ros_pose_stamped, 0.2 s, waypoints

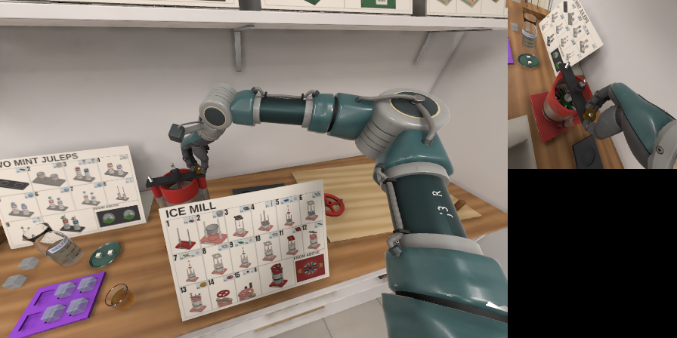R 570 36 266, 0 0 -100, 75 66 0, 20, tips 16 29 124, 25 63 126, 7 65 125, -10 42 56, -22 42 51. Base. Head -14 37. Camera 138 -23 571, 77 -20 -61, -25 -97 0
pose: {position: {x: 0.5705, y: 0.0360, z: 0.2655}, orientation: {x: -0.411, y: -0.912, z: 0.000, w: 0.002}}
gripper: {position: 0.0203}
thumb: {thumb_x: 0.0156, thumb_y: 0.0288, thumb_z: 0.1239}
index: {index_x: 0.0249, index_y: 0.0630, index_z: 0.1258}
middle: {middle_x: 0.0066, middle_y: 0.0652, middle_z: 0.1255}
ring: {ring_x: -0.0103, ring_y: 0.0418, ring_z: 0.0561}
little: {little_x: -0.0218, little_y: 0.0417, little_z: 0.0508}
base: {forward: 0.0000, left: 0.0000, turn_left: 0.000}
head: {pan: -0.250, tilt: 0.650}

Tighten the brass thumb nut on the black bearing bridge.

pose: {position: {x: 0.5712, y: 0.0363, z: 0.2661}, orientation: {x: -0.597, y: -0.802, z: 0.000, w: 0.000}}
gripper: {position: 0.0057}
thumb: {thumb_x: 0.0168, thumb_y: 0.0478, thumb_z: 0.1175}
index: {index_x: 0.0223, index_y: 0.0520, index_z: 0.1220}
middle: {middle_x: 0.0060, middle_y: 0.0551, middle_z: 0.1215}
ring: {ring_x: -0.0105, ring_y: 0.0421, ring_z: 0.0560}
little: {little_x: -0.0214, little_y: 0.0417, little_z: 0.0506}
base: {forward: 0.0000, left: -0.0001, turn_left: 0.000}
